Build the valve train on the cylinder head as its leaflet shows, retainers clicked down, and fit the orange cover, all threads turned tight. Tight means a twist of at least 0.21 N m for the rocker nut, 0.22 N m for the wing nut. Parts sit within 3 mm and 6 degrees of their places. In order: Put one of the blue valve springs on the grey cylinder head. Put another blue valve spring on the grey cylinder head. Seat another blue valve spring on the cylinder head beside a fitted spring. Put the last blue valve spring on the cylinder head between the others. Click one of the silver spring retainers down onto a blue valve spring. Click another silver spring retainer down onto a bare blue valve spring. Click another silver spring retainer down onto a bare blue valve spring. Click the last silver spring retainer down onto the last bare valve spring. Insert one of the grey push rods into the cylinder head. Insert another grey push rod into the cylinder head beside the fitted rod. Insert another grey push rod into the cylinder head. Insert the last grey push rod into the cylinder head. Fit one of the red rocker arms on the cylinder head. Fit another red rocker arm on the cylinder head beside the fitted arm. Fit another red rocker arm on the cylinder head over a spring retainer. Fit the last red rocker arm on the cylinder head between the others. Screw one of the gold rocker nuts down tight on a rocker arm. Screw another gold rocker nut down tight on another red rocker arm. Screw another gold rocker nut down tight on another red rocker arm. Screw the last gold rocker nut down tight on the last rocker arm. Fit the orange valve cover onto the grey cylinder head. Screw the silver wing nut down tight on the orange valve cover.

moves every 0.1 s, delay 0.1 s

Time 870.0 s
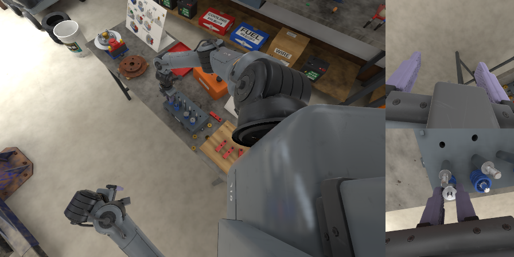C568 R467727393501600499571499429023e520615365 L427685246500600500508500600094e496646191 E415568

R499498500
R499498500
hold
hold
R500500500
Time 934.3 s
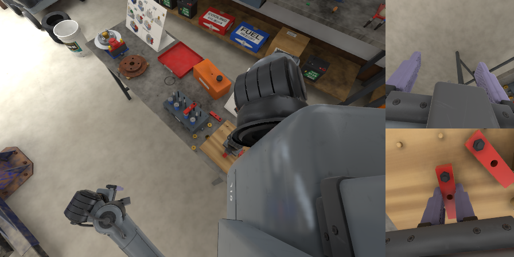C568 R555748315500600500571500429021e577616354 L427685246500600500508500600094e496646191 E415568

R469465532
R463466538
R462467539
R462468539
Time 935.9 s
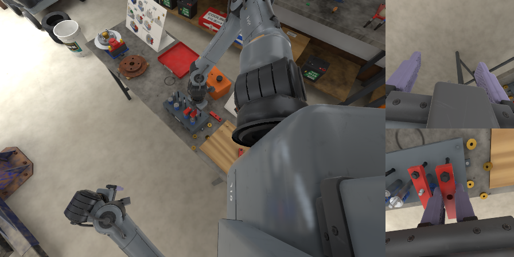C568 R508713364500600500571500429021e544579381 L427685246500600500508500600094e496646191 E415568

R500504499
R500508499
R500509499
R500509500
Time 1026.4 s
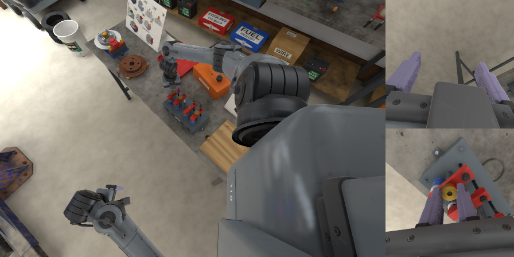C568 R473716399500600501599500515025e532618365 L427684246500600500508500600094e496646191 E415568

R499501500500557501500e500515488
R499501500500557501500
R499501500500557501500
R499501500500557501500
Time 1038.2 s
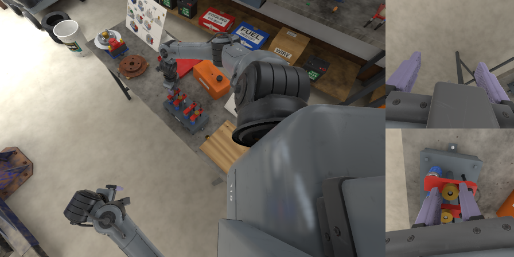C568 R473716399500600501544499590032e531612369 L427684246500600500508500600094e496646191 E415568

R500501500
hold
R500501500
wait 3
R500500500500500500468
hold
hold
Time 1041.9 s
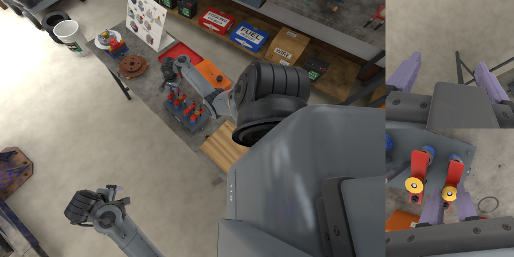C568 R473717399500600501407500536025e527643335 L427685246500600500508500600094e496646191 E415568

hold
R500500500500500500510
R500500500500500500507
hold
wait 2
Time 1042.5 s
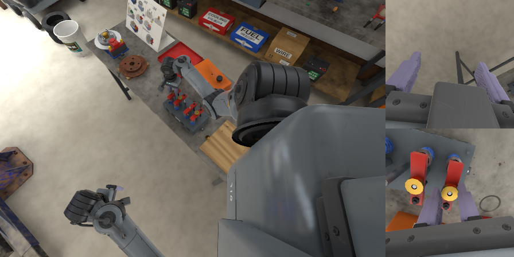C568 R473717399500600500407500537035e526644335 L427685246500600500508500600094e496646191 E415568

hold
R499499500500487500500
R499498500500464500500
R500498501500448500500
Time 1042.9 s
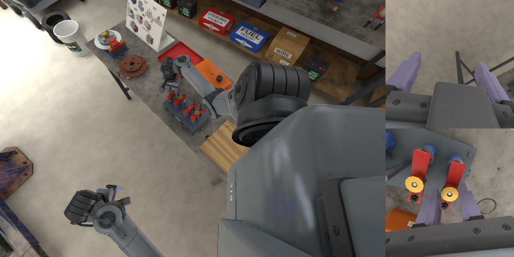C568 R473717398500600500402500522032e527643335 L427685246500600500508500600094e496646191 E415568

R501499500500444500500
R500500500500444500500
R500500500500444499500
R500499500499444499500
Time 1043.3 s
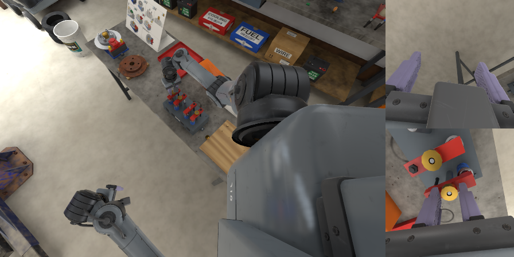C568 R473717399500600501420501440032e530638345 L427685246500600500508500600094e496646191 E415568

R500500500499445500500
R501500500499445500500
R501500500500444500500
R499499500500444500500
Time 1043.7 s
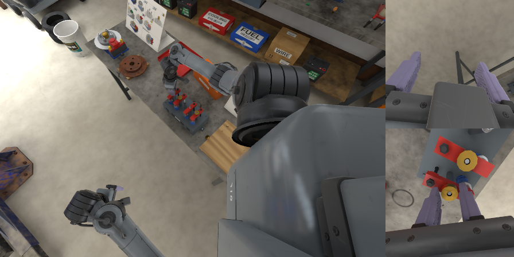C568 R474717399500600501495501400032e532631354 L427685246500600500508500600094e496646191 E415568

R500500500500444499500
R500500500500444500500
R500499500499444500500e501489510
R500500500500445500500
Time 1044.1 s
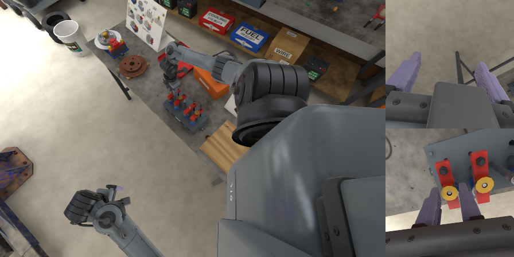C568 R473717399500600501573501432032e533625360 L427685246500600500508500600094e496646191 E415568

R499500500500444500500
R500500500500444499500
R500501500500444500500
R500501500500457500500
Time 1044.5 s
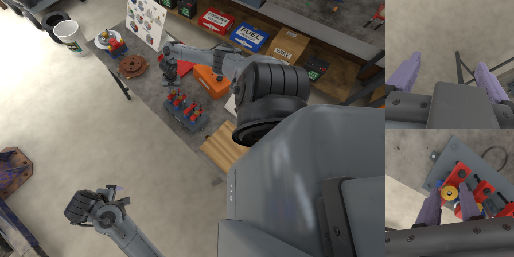C568 R473717399500600501599500512032e533619365 L427684246500600500508500600094e496646191 E415568

R500501500500480500500
R499500500
hold
hold
R500500500500501500468
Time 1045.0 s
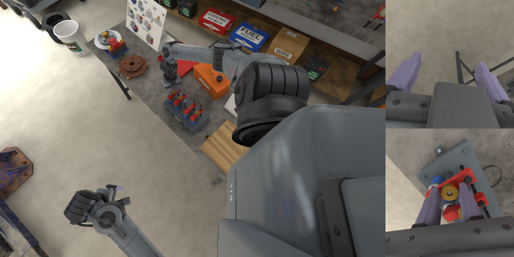C568 R473717399500600501592500540032e532616366 L427684246500600500508500600094e496646191 E415568

hold
hold
hold
hold
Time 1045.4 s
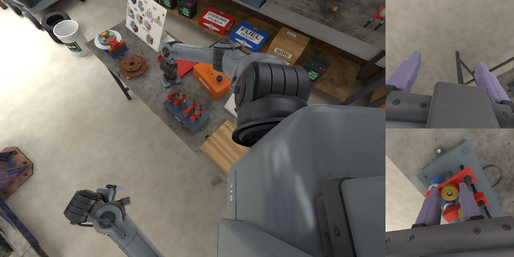C568 R473717399500600501592500539027e532617366 L427684246500600500508500600094e496646191 E415568

hold
R500500500500513500500
R500500500500536500500e501510492
R500500500500552500500
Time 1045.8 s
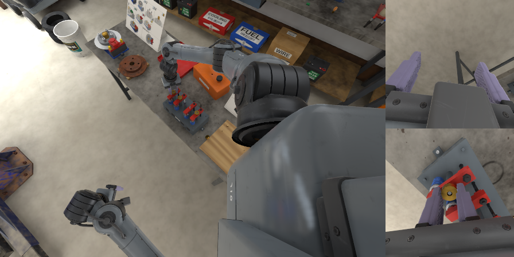C568 R473717399500600501597500523025e532617366 L427684246500600500508500600094e496646191 E415568

R500500500500557500500
R500500500500558501500
R500500500500557501500
R500500500500557501500e500515487
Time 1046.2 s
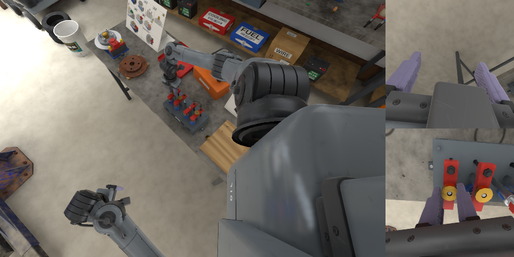C568 R473717399500600501580500440025e533623362 L427685246500600500508500600094e496646191 E415568

R500500500500557501500
R500500500500557501500
R501500500500557500500
R500500500500557500500
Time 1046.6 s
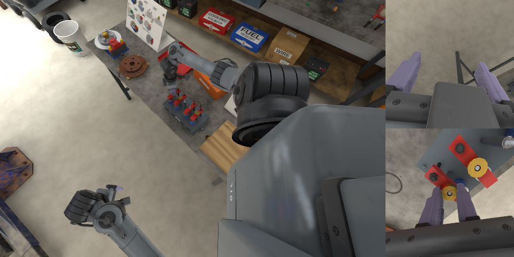C568 R473717399500600501504501400025e532629356 L427685246500600500508500600094e496646191 E415568

R500500500500558501500e496516482
R500500499500557501500
R500500499500557501500
R500500499499557501500
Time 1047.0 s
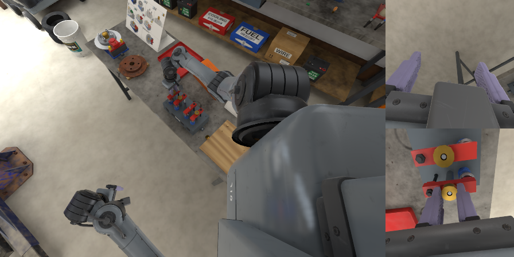C568 R473717399500600501425501434025e531635348 L427684246500600500508500600094e496646191 E415568

R500500499499557501500
R500500499500557500500
R500500499500557500500
R500500499500544501500
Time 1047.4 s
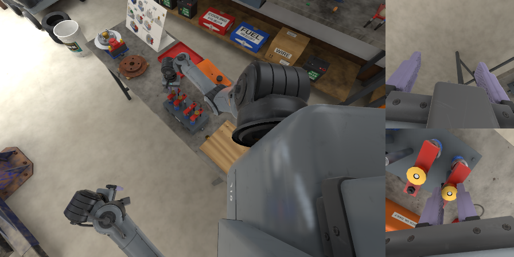C568 R473717399500600501401500516025e528642338 L427684246500600500508500600094e496646191 E415568

R500500499499521501500
hold
R500500499500500500500
hold
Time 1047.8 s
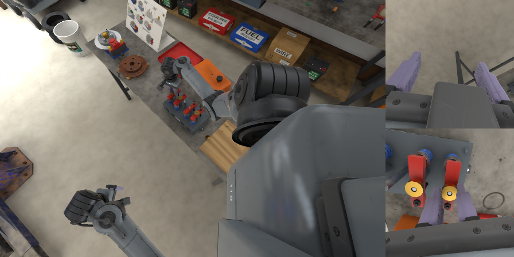C568 R474717399500600501411500545025e526644333 L427684246500600500508500600094e496646191 E415568

hold
R500500499500512500500
R500500499500524500500
R500500499500528500500
R500500499500530500500
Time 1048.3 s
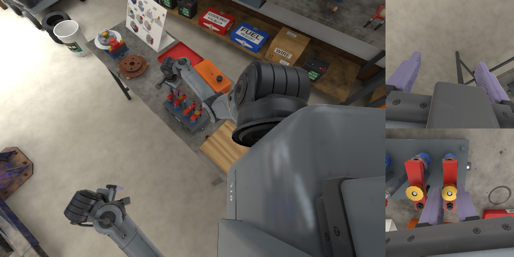C568 R474717399500600501421500561025e526645331 L427684246500600500508500600094e496646191 E415568

R500500499500531500500
R500500499500533500500
R500500499500534501500
R500500499500531501500
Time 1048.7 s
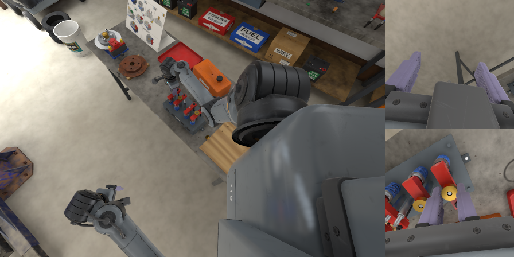C568 R474717399500600501458500591025e524647327 L427684246500600500508500600094e496646191 E415568

R500500499500520500500
hold
hold
R499500499500514500500
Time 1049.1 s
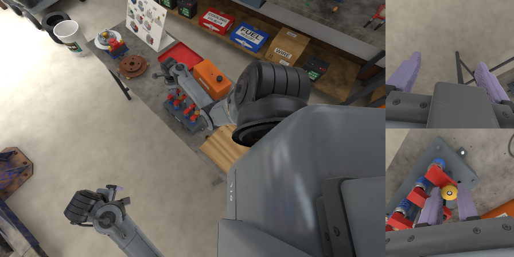C568 R474717399500600501487499599027e524647325 L427684246500600500508500600094e496646191 E415568

R499500499500525500500
R499500499500518500500
hold
R499500499
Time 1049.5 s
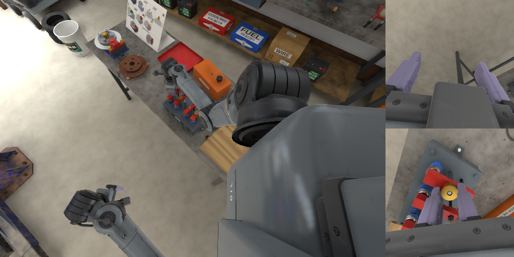C568 R474717399500600501511499599027e523648323 L427684246500600500508500600094e496646191 E415568

hold
R500500499500500500500
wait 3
R500500499500499500510
R500500499500499500505
hold
hold
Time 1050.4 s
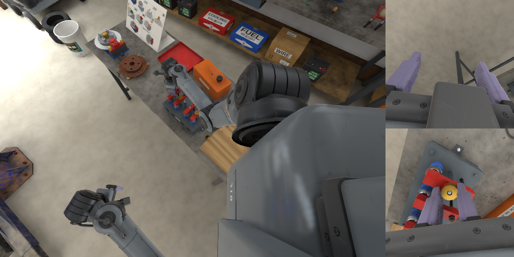C568 R474717399499600501512499599027e523648323 L427684246500600500508500600094e496646191 E415568

hold
hold
hold
hold
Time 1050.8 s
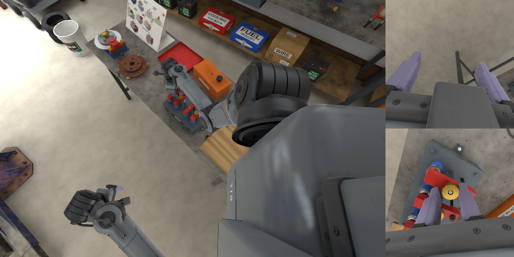C568 R474718398500600500512500599032e523648323 L427684246500600500508500600094e496646191 E415568

R499500501e495500497
Re492500495
Re492500496
Re491499498
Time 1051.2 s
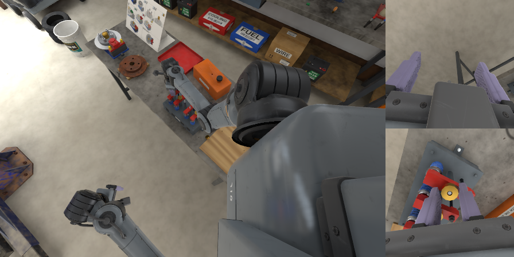C568 R474718398499600500512500599032e521648322 L427684246500600500508500600094e496646191 E415568

Re490498499
Re489497500
Re488496502
Re487496503
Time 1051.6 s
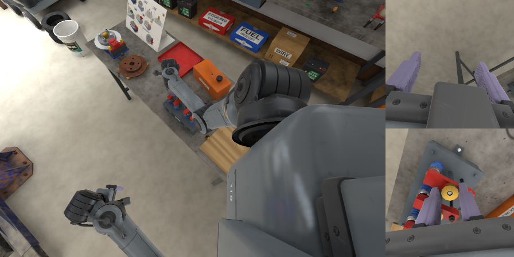C568 R474718398499600501512500599032e516647321 L427684246500600500508500600094e496646191 E415568

Re486495503
Re484493504
Re482492504
R500500501e480491505
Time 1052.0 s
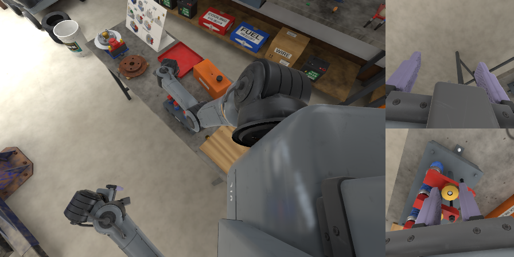C568 R474718398499600501512499599032e510645322 L427684246500600500508500600094e496646191 E415568

Re479489505
Re478487505
Re477486504
Re477485504
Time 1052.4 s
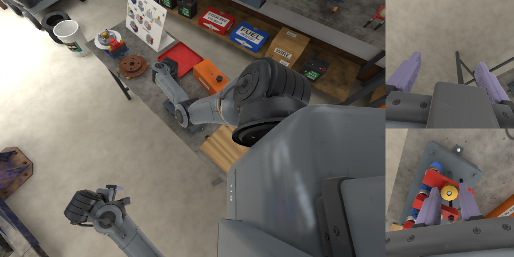C568 R474718399499600501512499599032e500640324 L427685246500600500508500600094e496646191 E415568

Re477484505
Re477483505
R500499501e479482505
Re480481506
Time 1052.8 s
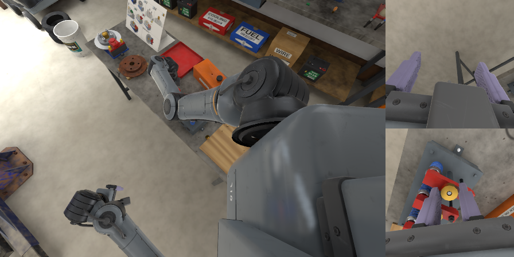C568 R474718398499600501511500599032e490633325 L427684246500600500508500600094e496646191 E415568

R500500500500501499500e481480506
R501499499500500499500e482481505
R505489493500495499500e486489494
R511476485500490499500e490500480
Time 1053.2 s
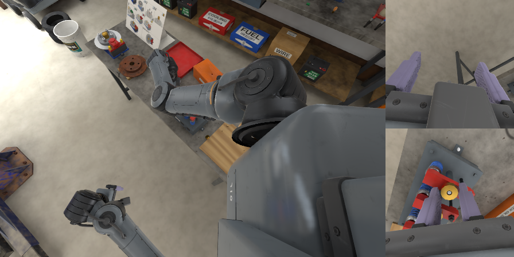C568 R474717398500600501510499599032e482625328 L427684246500600500508500600094e496646191 E415568

R519475476500481500500
R525479471500471500500e497509469
R529486467500463499500e489499471
R530493465499457499500e488495472
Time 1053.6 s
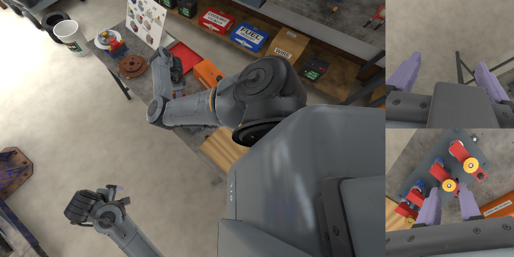C568 R484707387500600501475499597032e479627316 L427685246500600500508500600094e496646191 E415568

R532500463499452499500e493499473
R532504464500448499500e499503472
R531506464500447499500e501504473
R532509464499447499500e495496479
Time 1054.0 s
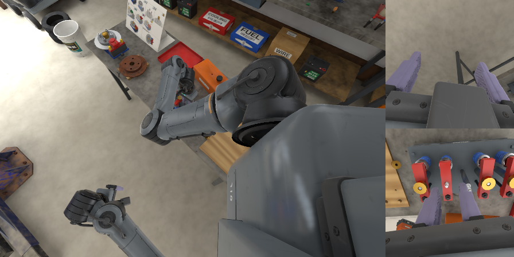C568 R497707371500600501416499554032e475626303 L427684246500600500508500600094e496646191 E415568

R532513464499447499500e498498479
R529518466500450499500e503503478
R529526468500456499500e502501483
R525537471500463500500e507506483
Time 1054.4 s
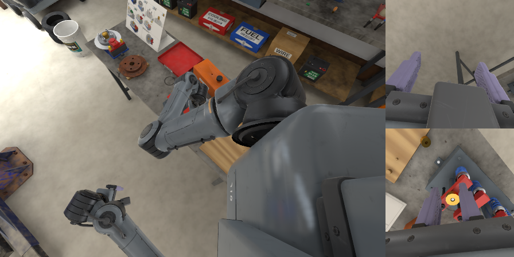C568 R511714355500600500402500479032e475626293 L427685246500600500508500600094e496646191 E415568

R523547474500469500500e518515477
R523551473500474499500e524519475
R521549475500479499500e523516479
R515541482500486500500e518512489
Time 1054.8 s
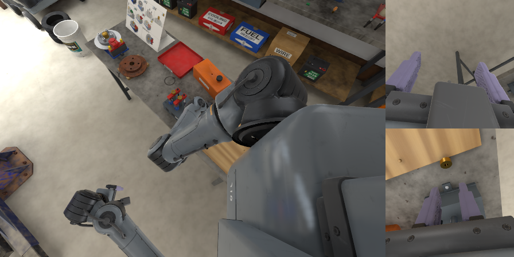C568 R522734343501600500422500438032e482632284 L427684246500600500508500600094e496646191 E415568

R509530490501492500500e512508497
R504516496501496500500
hold
hold
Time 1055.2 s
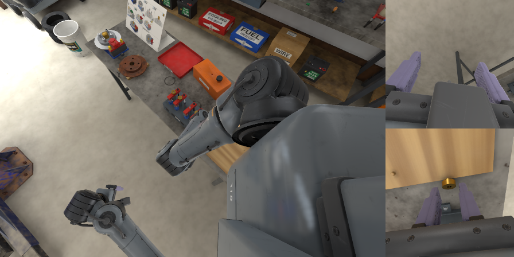C568 R525746339500600500430500429032e488636281 L427684246500600500508500600094e496646191 E415568

hold
R500500504492489505509
R500500507484478510500
R502502509485478511500
R500505505488483510500
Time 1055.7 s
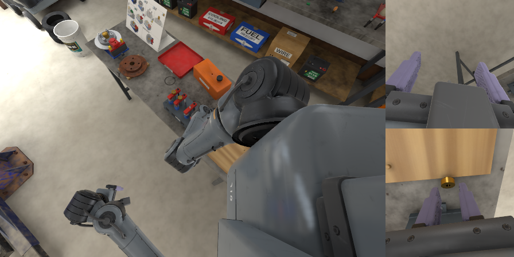C568 R525745340494599488443487419032e496642286 L427685246500600500508500600094e496646191 E415568

R500504501493490506500
hold
hold
hold
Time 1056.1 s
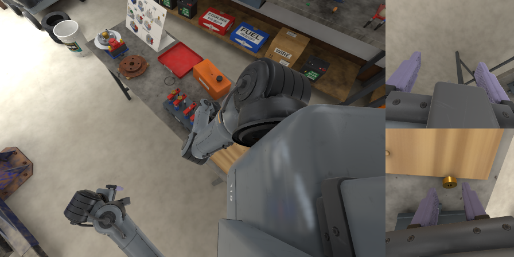C568 R525747341488596476459473413041e506647291 L427684246500600500508500600094e496646191 E415568

hold
hold
R499506499
R499513497e495498507
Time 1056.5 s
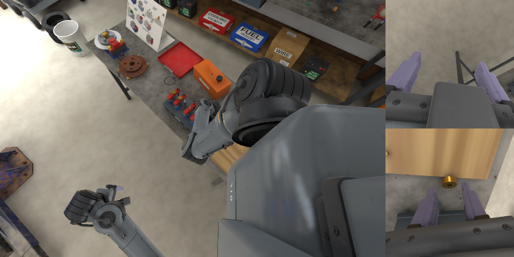C568 R525747341488596476459473413041e506647292 L427684246500600500508500600094e496646191 E415568

R499514496e495498507
R499512497
R499509497
R499505498
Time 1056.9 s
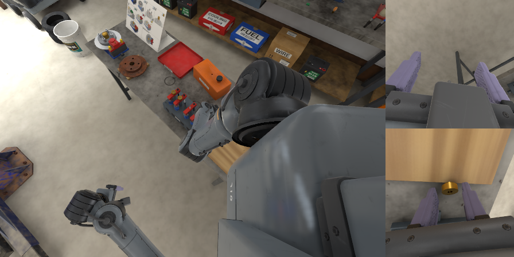C568 R525753340488596475459473413041e504647294 L427685246500600500508500600094e496646191 E415568

hold
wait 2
R500500500499500500460
hold
hold
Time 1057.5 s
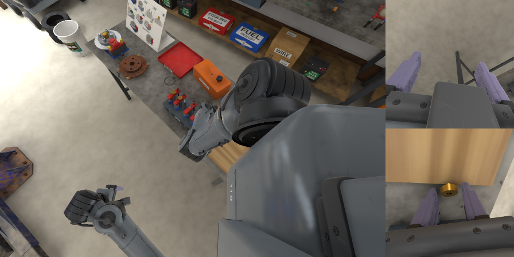C568 R525754339488596475459472413041e504647294 L427685246500600500508500600094e496646191 E415568

R500500500
hold
hold
hold
hold
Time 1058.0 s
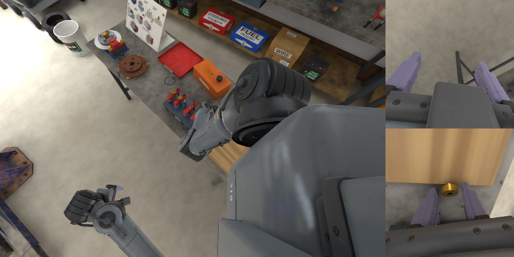C568 R525754340488596475459472413039e504647295 L427685246500600500508500600094e496646191 E415568

hold
hold
R502494500500506497500
R505484501499518492500
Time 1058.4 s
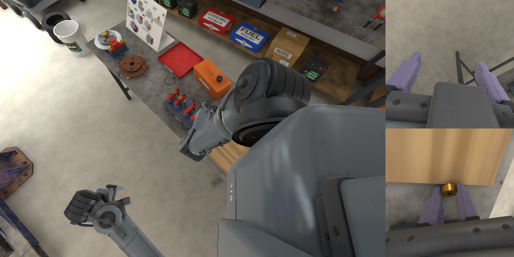C568 R525754340488596475457472414025e504647295 L427685246500600500508500600094e496646191 E415568

R506482500498531488500e484493504
R507489496498543484500e477489510
R507496494499550481500e474486512
R507499493500551481500e475485514
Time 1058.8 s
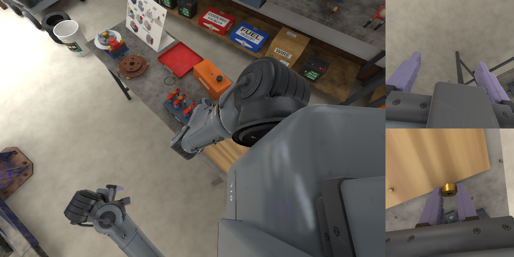C568 R528748339495597478415485450025e497643296 L427684246500600500508500600094e496646191 E415568

R506499494501551481500e476484515
R506499495503552481500e478484515
R505500495505551482500e480484515
R506500495506550483500e485488508
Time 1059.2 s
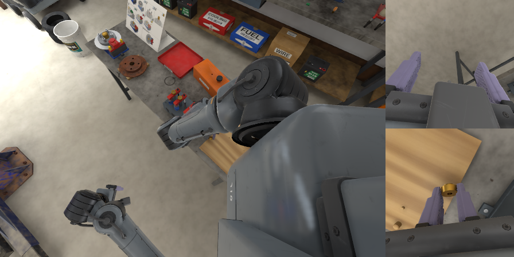C568 R530747336507598480405512528025e487636302 L427684246500600500508500600094e496646191 E415568

R506499495507549483500e493495495
R506500494508549484500e495497491
R505501494510549484500e497498487
R506501496512548484500e495496492
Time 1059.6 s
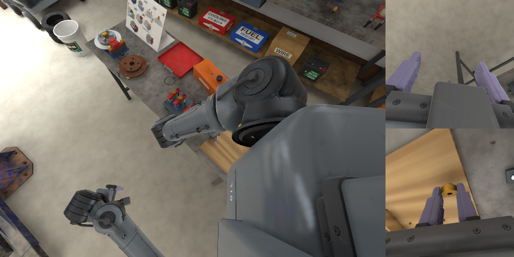C568 R533747333517597482456524587025e482633303 L427684246500600500508500600094e496646191 E415568

R506501494513548485500e494495496
R506502494515549485500e494495499
R507503493514544487500e499499493
R503505496508525493500e505505490
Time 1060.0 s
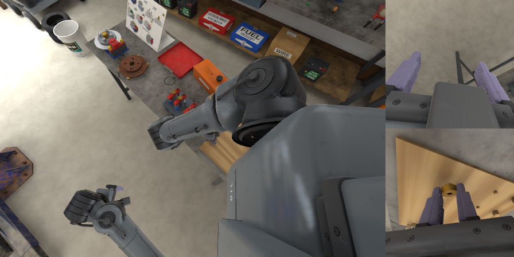C568 R536748331527595485531506595025e480631300 L427684246500600500508500600094e496646191 E415568

R502507498502508497500e507507492
R500506500e507506494
R500503500e506504495
R500502500e504503495
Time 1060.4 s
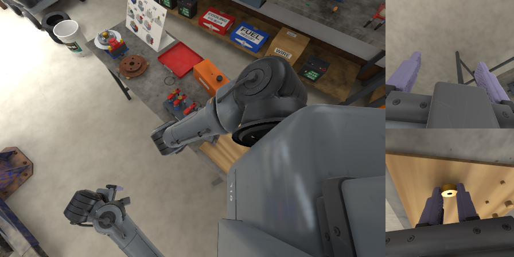C568 R536751330530594485545500590025e483633297 L427684246500600500508500600094e496646191 E415568

Re504503495
hold
hold
hold
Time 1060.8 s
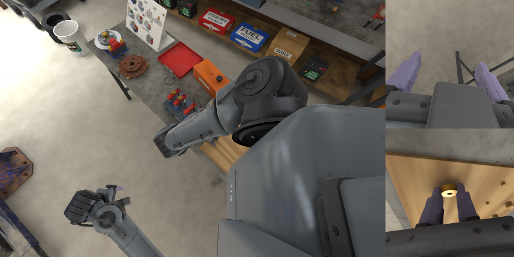C568 R536751330530594485544500590025e484635295 L427685246500600500508500600094e496646191 E415568

R500500500500500500510
R500500500500500500506
hold
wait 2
R497490502500498501500
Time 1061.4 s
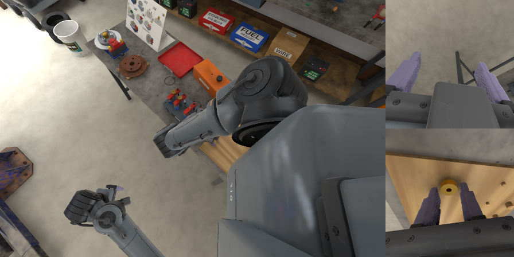C568 R536751330530594485544500590035e484635295 L427685246500600500508500600094e496646191 E415568

R492474504499495502500
R491474504497481506500
R496488502494463512500
R501499499493452514500
